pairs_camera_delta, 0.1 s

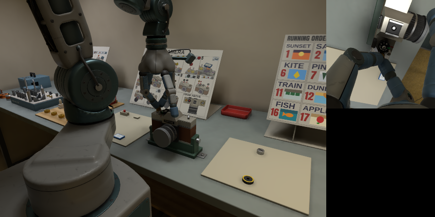R -14 -18 644, 3 94 35, -89 18 -42, 0, tips 0 -7 157, 97 0 156, 0 7 158, -100 0 155. Base. Camera 350, -3 -94 -35

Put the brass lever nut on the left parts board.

position x=+0 y=-2 z=-1 rotation rx=-0.2 ry=-6.1 rz=-2.3 thumb thumb_x=+0 thumb_y=+22 thumb_z=-15 index index_x=+1 index_y=+0 index_z=+0 middle middle_x=+0 middle_y=-35 middle_z=-27 ring ring_x=+0 ring_y=+0 ring_z=+0 | base forward=+0 left=+0 turn_left=+0.0
